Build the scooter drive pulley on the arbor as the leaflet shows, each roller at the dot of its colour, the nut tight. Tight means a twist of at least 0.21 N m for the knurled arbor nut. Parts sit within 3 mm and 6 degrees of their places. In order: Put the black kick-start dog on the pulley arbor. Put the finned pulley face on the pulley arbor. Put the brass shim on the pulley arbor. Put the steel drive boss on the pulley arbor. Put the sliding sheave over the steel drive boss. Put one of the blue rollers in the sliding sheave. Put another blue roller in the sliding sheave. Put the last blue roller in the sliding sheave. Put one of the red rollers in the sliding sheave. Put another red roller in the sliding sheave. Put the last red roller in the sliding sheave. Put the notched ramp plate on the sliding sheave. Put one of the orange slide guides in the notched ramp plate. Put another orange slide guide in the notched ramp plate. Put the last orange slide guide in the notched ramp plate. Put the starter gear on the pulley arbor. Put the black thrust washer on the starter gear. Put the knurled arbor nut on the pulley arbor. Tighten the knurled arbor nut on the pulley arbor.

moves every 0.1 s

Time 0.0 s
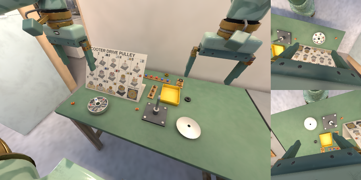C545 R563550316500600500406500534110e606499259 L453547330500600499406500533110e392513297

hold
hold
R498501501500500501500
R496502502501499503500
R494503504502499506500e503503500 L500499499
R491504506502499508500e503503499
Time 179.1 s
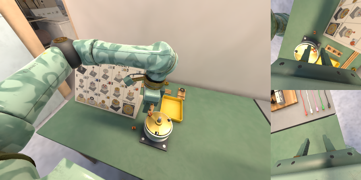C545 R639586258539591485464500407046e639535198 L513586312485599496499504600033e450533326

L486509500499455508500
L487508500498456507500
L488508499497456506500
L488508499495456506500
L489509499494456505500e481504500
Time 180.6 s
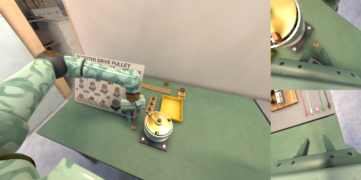C545 R639585258539591485464500407046e639535198 L502617312503590457400500493033e433542325

hold
hold
L500505494
L500511489
L500515487
L500515488500499500500
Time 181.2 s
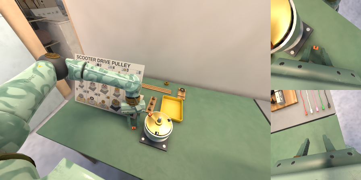C545 R639585258539591485464500407046e639535198 L502621308503591458400500493033e433545325

L500512493
L500509498
hold
L500501500
L500500500500500500467
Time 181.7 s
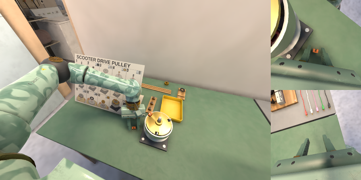C545 R639585258539591485464500407046e639535198 L502625306503590458400500492033e433548324

hold
hold
hold
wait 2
L500490499
L500477499500501500500
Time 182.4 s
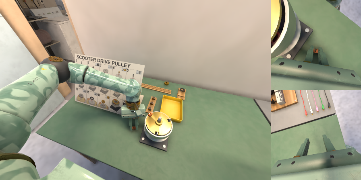C545 R639585258539591485464500407046e639535198 L502624306503590457400500492017e433547324

L500461500500506500500
L501448499500513500500
L504446498500524501500
L506451498500535501500
L507463498500542501500
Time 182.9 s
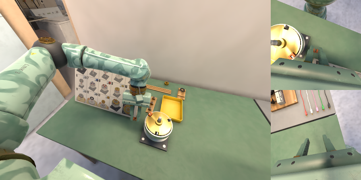C545 R639585258540591485464500407046e639535198 L504599306489591460403500526017e439531326

L508475499500545501500
L509486500500546501500
L509491501500545501500
L509494502500545500500e531500496
L510494502500546500500e527503496
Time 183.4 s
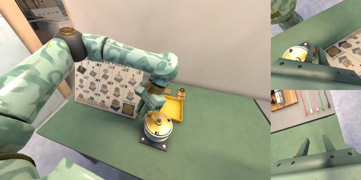C545 R639586258539591485464500407046e639535198 L508591307462591481457501590017e458527325

L511495502501545500500e524504496
L512495502501544500500e521505496
L512495502501544500500e515499496
L512495502501544500500e513499496
L514494502501545500500e509499497
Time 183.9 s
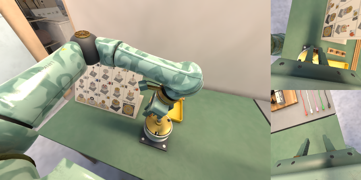C545 R639586258539591485464500407046e639535198 L515588308462591517540500591017e469528323

L515494501500545500500e504501499
L515495501500545501500e500506501
L515495501500544500500e497513502
L516495500500545500500e492520504
L516495499501545500500e490528504
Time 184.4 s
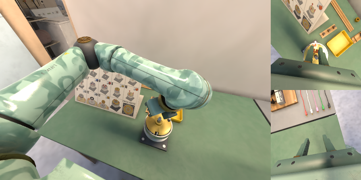C545 R639586258539591485464500407046e639535198 L524586309487591540596500529017e468533324

L517495498501545500500e488532504
L517495497500545500500e486537502
L516495497500545500500e485539500
L515495496501544500500
L515495495501545500500
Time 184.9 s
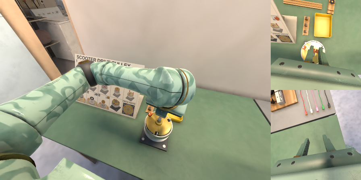C545 R639586258539591485464500407046e639535198 L533582307522591535585500447017e462553324

L515495495500545500500
L514497494500541500500e500544484
L512501494500537500500e504539482
L508513496500527500500
L505524497500516500500
